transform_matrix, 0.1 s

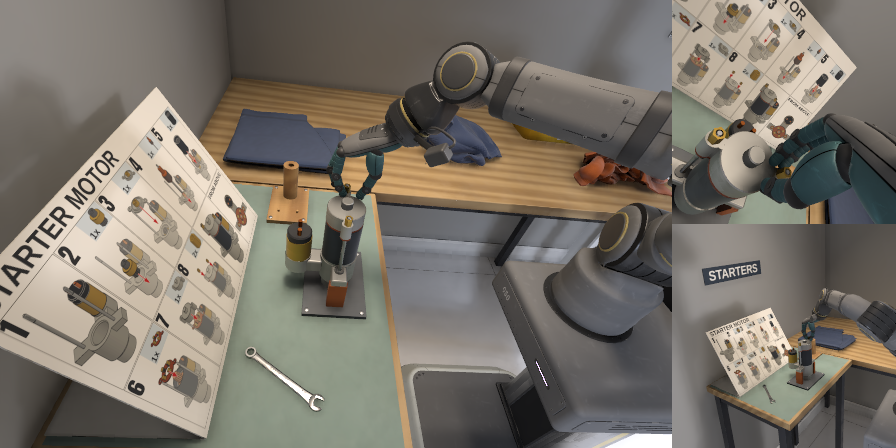R 508 -67 196, 0 0 -100, 96 -29 0, 15, tips 14 27 105, 20 52 105, 7 58 107. Base. Camera 577 356 516, -9 -73 -68, -99 2 12
matrix: 0.288 0.958 0.002 0.508 0.958 -0.288 0.005 -0.067 0.005 0.001 -1.000 0.196; gripper: 0.015; thumb: 0.014 0.027 0.105; index: 0.020 0.052 0.105; middle: 0.007 0.058 0.107
base: 0.000 0.000 0.000

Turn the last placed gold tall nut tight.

matrix: 0.295 0.955 -0.003 0.511 0.955 -0.295 0.003 -0.098 0.002 -0.004 -1.000 0.195; gripper: 0.012; thumb: 0.013 0.027 0.105; index: 0.019 0.051 0.105; middle: 0.005 0.052 0.105
base: 0.000 0.000 -0.001
